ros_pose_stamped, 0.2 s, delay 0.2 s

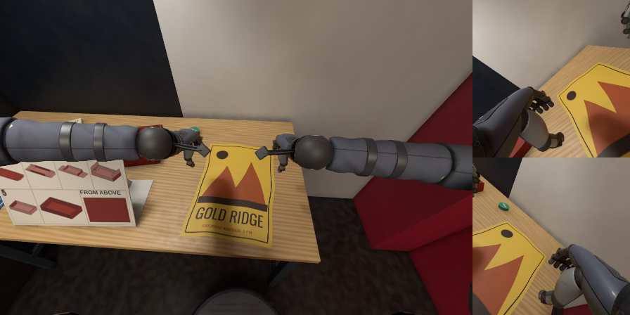R 523 -137 980, 15 2 -99, 99 4 15, 55, tips 15 12 125, 21 82 125, 4 82 125, -12 82 121, -27 84 109. L 543 135 979, 15 -3 -99, -97 20 -15, 56, tips 15 -11 124, 21 -82 125, 4 -82 126, -13 -82 122, -27 -84 110. Base. Head 0 49. Camera 129 0 1440, 66 0 -75, 0 -100 0
right_pose: {position: {x: 0.5225, y: -0.1368, z: 0.9796}, orientation: {x: 0.691, y: 0.719, z: 0.059, w: 0.049}}
right_gripper: {position: 0.0552}
right_thumb: {thumb_x: 0.0148, thumb_y: 0.0116, thumb_z: 0.1246}
right_index: {index_x: 0.0214, index_y: 0.0818, index_z: 0.1250}
right_middle: {middle_x: 0.0039, middle_y: 0.0819, middle_z: 0.1252}
right_ring: {ring_x: -0.0123, ring_y: 0.0824, ring_z: 0.1214}
right_little: {little_x: -0.0273, little_y: 0.0842, little_z: 0.1095}
left_pose: {position: {x: 0.5432, y: 0.1350, z: 0.9786}, orientation: {x: -0.632, y: 0.772, z: -0.058, w: 0.047}}
left_gripper: {position: 0.0557}
left_thumb: {thumb_x: 0.0154, thumb_y: -0.0113, thumb_z: 0.1240}
left_index: {index_x: 0.0208, index_y: -0.0820, index_z: 0.1253}
left_middle: {middle_x: 0.0040, middle_y: -0.0821, middle_z: 0.1255}
left_ring: {ring_x: -0.0129, ring_y: -0.0823, ring_z: 0.1220}
left_little: {little_x: -0.0275, little_y: -0.0845, little_z: 0.1096}
base: {forward: 0.0000, left: 0.0000, turn_left: 0.000}
head: {pan: -0.001, tilt: 0.852}

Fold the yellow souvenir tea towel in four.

right_pose: {position: {x: 0.5200, y: -0.1331, z: 0.9023}, orientation: {x: 0.713, y: 0.700, z: 0.019, w: 0.018}}
right_thumb: {thumb_x: 0.0145, thumb_y: 0.0113, thumb_z: 0.1245}
right_index: {index_x: 0.0213, index_y: 0.0820, index_z: 0.1250}
right_ring: {ring_x: -0.0123, ring_y: 0.0820, ring_z: 0.1213}
right_little: {little_x: -0.0273, little_y: 0.0844, little_z: 0.1095}
left_pose: {position: {x: 0.5491, y: 0.1275, z: 0.9016}, orientation: {x: -0.630, y: 0.776, z: -0.022, w: 0.017}}
left_gripper: {position: 0.0558}
left_thumb: {thumb_x: 0.0154, thumb_y: -0.0114, thumb_z: 0.1240}
left_index: {index_x: 0.0209, index_y: -0.0819, index_z: 0.1253}
left_middle: {middle_x: 0.0045, middle_y: -0.0816, middle_z: 0.1254}
left_ring: {ring_x: -0.0129, ring_y: -0.0825, ring_z: 0.1220}
left_little: {little_x: -0.0276, little_y: -0.0846, little_z: 0.1096}
head: {pan: -0.001, tilt: 0.855}
